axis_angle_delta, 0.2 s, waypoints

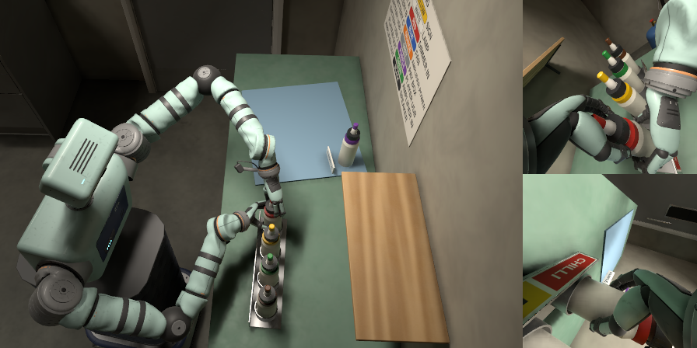R 530 188 96, 84 11 -53, -13 99 0, 50, tips 12 9 104, 17 71 105, 3 72 105. L 531 191 177, -1 1 -100, -64 77 1, 50, tips 13 -8 105, 21 -71 105, 5 -71 105. Base. Camera 621 -439 1306, -11 54 -83, 98 20 0

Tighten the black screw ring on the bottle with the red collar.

right position: 0.0 0.0 0.0; gripper: 3.5; thumb: 0.3 3.6 -1.0; index: -0.1 -2.4 -0.4; middle: 0.1 -1.5 -0.3
left position: 0.0 -0.2 0.1; rotation: -0.01 -0.02 1.00 25.2; gripper: 4.9; thumb: 0.0 0.0 0.0; index: -0.1 0.0 0.0; middle: 0.1 0.0 0.0
base: 0.0 0.0 0.0
